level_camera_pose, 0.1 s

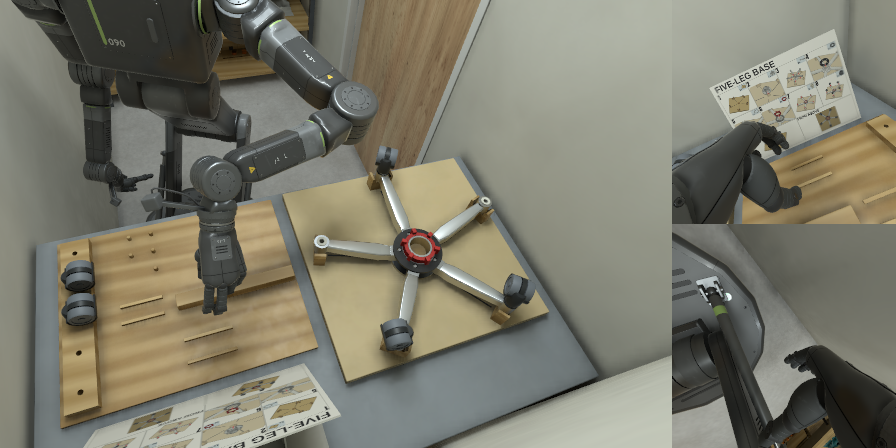R -570 1288 963, 60 54 59, -69 72 4, 96, tips 15 -12 123, 21 106 124, 4 106 125, -12 107 122, -28 104 102. L -161 758 325, -24 96 -11, -38 1 93, 56, tips 15 -11 124, 24 -83 126, 6 -82 125, -10 -40 66, -21 -39 60. Base. Camera 1776, 9 84 54, 99 -11 0
R357822491560554559431572504096t500500500i500500500m500500500r500500500l500500500 L460690331476596489462501593056t500500500i500500500m500500500r500500500l500500500 B500500500

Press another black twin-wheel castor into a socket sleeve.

L460689331475596489462501593056i500499500 B500500470
